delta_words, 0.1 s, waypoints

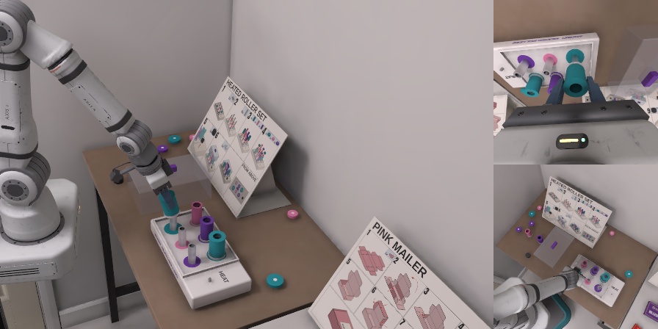R -164 930 1209, 32 93 16, -44 0 90, 43. Base. Camera 1085, 3 56 83, 100 -5 0

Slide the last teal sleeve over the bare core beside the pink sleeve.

R right 2 down 3 away 1 close 9 B500500500
